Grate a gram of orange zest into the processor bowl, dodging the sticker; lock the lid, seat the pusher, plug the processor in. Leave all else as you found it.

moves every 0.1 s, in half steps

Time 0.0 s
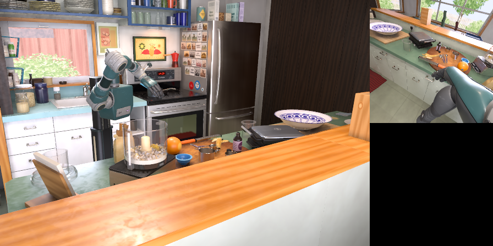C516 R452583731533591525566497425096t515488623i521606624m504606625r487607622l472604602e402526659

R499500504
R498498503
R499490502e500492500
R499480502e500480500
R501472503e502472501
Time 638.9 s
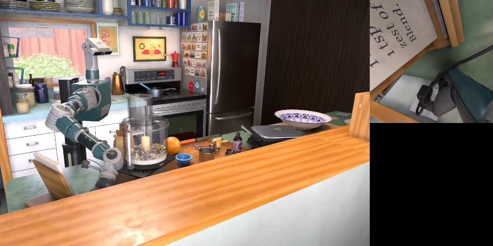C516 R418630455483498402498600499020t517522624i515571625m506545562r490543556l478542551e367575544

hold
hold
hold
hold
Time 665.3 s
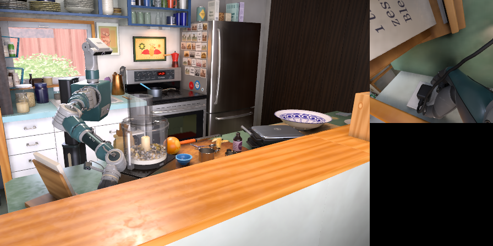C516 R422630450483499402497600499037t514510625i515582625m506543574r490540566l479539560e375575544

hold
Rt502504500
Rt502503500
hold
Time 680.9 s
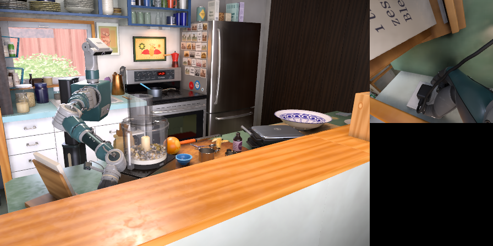C516 R422630450483499401497600499036t515512624i515582625m506543574r490540566l479539560e375575544

R499498512498496489500
R503496521497494476500
R502496526497494472500
R507496526496494473500
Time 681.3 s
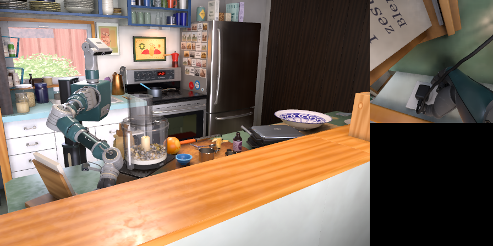C516 R423630452486500401510599498035t515512624i515582625m506543574r490540566l479539560e367575544

R508496527496494473500t502500500
R508494527497492472500
R504488527497494469500
R501480524496496466500t502499500
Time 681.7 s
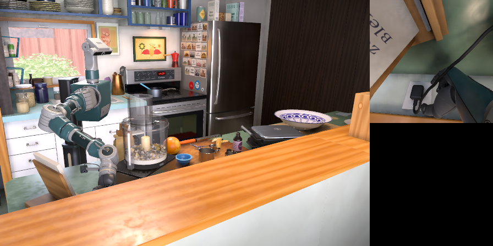C516 R425628457491499400530595497035t516513625i515582625m506543574r490540566l479539560e358576544

R498468521494498465500t499499500
R495460518496500463500
R496456517498502463500
R494456516498502463500t499499500
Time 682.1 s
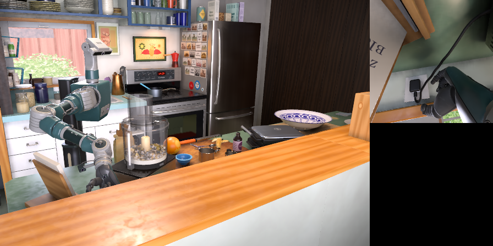C516 R425621460490499400555583494036t516512625i515582625m506543574r490540566l479539560e348578545

R494458513498504463500
R494460513500508464500i500502500e474512507
R493462510503512466500t500499500e478516507
R492464509503514466500t500498500i500502500
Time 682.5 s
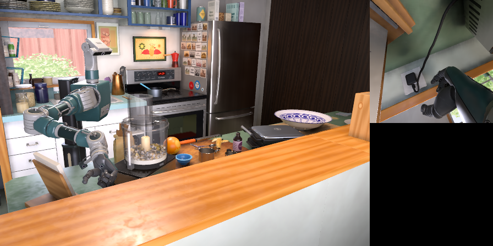C516 R423612463485503401575566491037t515511625i515583625m506543574r490540566l479539560e341580547

R493466507505514467500
R493468507507516468500t500497500i500502500
R492468504507518468500t500498500
R492468504508518469500t500498500i500502500
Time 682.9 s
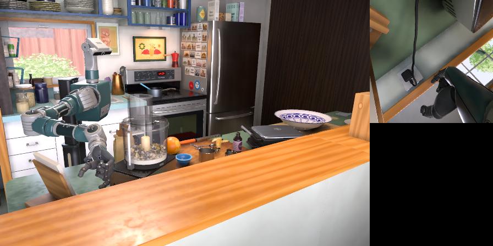C516 R422606463475513404587546483041t515508625i515585625m506543574r490540566l479539560e339582547

R492468504508518469500t500498500i500502500
R491470503508518469500t500498500i500502500
R491470503508518469500t500498500i500502500
R491470503510518471500t500498500i500502500
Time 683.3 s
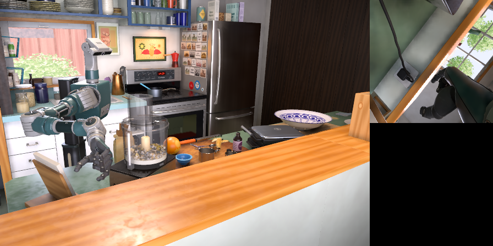C516 R420601464468524409593528475044t515507625i515587625m506543574r490540566l479539560e339583547

R491468503508518469500t500498500
R491468503508518469500t500497500i500503500e508510498
R491470503508518469500
R489470505508518469500t500497500i500503500
